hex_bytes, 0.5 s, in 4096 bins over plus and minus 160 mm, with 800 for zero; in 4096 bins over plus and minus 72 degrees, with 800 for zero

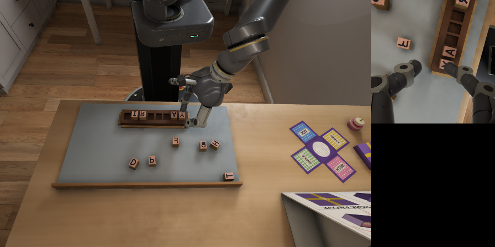R 42 524 378, -39 92 -6, -22 -4 97, 36, tips 0 -31 176, 30 123 159, 0 28 179, -30 125 157. Camera 1406, 6 84 55, 100 -7 0

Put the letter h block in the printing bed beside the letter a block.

4F83DB68D951821500C368008008008008157ED800800800800800800
